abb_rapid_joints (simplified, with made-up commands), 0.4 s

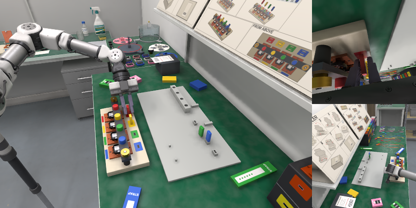R joints -78 103 99 112 39 59 -105, 665 31 39, 0 -67 -74, 100 0 1, 16. Torso joints 572. Base. Camera 601 -566 506, 23 77 -59, 95 -30 -2
MoveAbsJ [-78.3,102.8,98.5,112.1,39.5,59.3,-105.5], v10, fine, tool0;
g_MoveTo 16.0;
Set_torso [572.4];
Set_base [0.0,0.0,0.0];

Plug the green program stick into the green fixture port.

MoveAbsJ [-78.6,103.3,97.7,112.2,39.0,59.6,-105.6], v20, fine, tool0;
Set_base [0.0,0.1,0.0];
